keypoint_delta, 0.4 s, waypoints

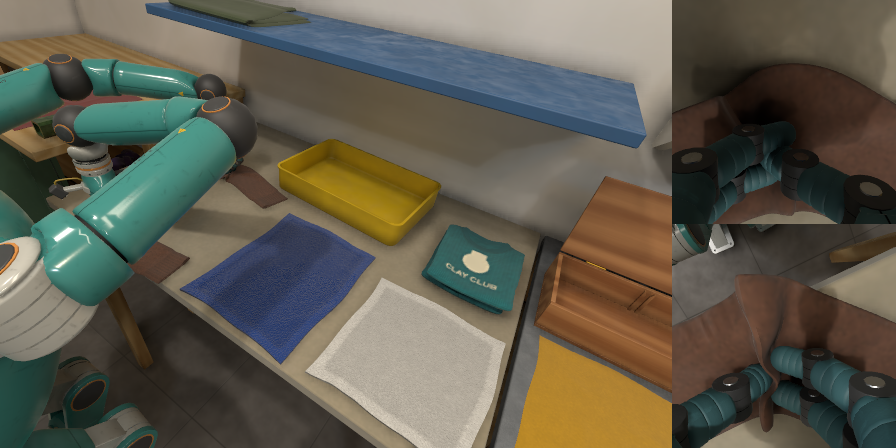R -430 525 585, 1 100 0, -57 0 82, 0, tips 0 -16 145, 12 1 146, -12 -1 146. L -253 525 870, 9 99 13, 94 -4 -33, 0, tips 0 -6 141, 12 -1 146, -12 -9 142. Base. Camera 1342, 6 62 78, 100 -10 0

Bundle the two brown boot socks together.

R500495500500499500500499501t500526487i500482490m500481488 L498493498499500499499500499t500482488i500520489m500507497 B500500500
